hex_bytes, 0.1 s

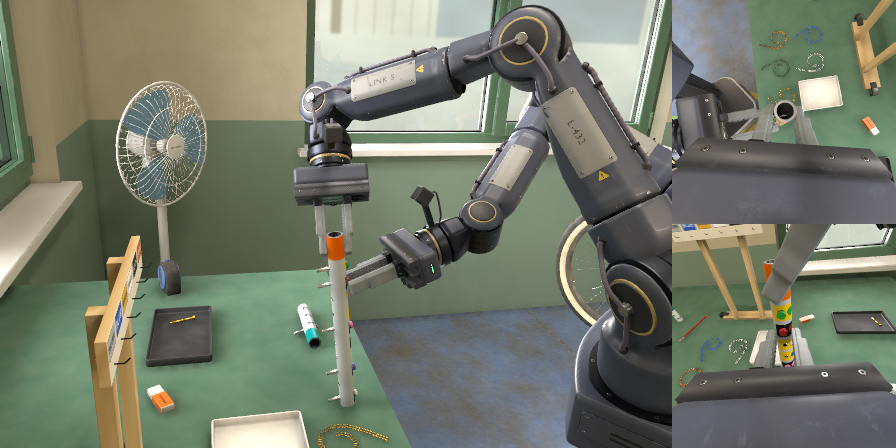R 41 362 780, -90 32 -30, -32 0 95, 20. L 11 304 773, 9 83 -55, -99 11 -1, 25. Camera 582, 1 33 94, 100 -4 0

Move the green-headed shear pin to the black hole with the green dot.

81A8077E47FF7C980AD12800800800800800800FF0
